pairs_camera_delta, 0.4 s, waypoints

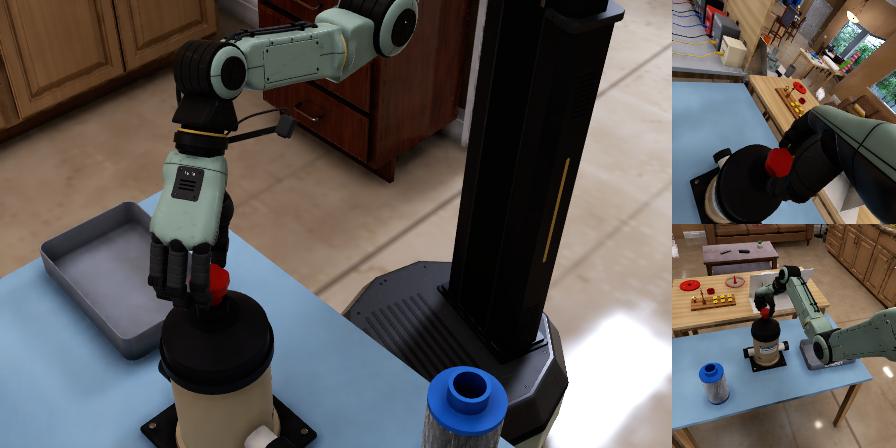R -163 68 1122, 0 74 68, -25 66 -71, 51, tips 19 21 149, 27 91 150, 5 91 149, -16 91 146. Camera 1155, 1 -74 -67

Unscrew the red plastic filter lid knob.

position x=-1 y=+1 z=+0 rotation rx=-0.5 ry=+22.0 rz=+21.0 grip=+1 thumb thumb_x=+0 thumb_y=+0 thumb_z=+0 index index_x=+1 index_y=+1 index_z=+0 middle middle_x=+0 middle_y=+0 middle_z=+0 ring ring_x=+0 ring_y=+0 ring_z=+0
